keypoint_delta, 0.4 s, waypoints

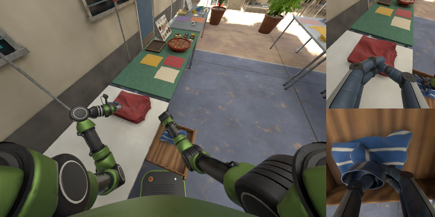R 79 925 385, 0 100 1, -94 0 35, 0, tips 0 -4 145, 12 6 147, -12 6 147. L -301 573 430, 8 64 76, 99 0 -10, 0, tips 0 0 139, 12 1 144, -12 1 144. Base. Head 0 55. Camera 1668, 0 82 57, 100 0 0

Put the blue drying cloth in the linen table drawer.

R497506502503499498494499501t500532477i500473484m500473484 L501499500504502499495501500t500506503i500497502m500497502 B500500500 E500499
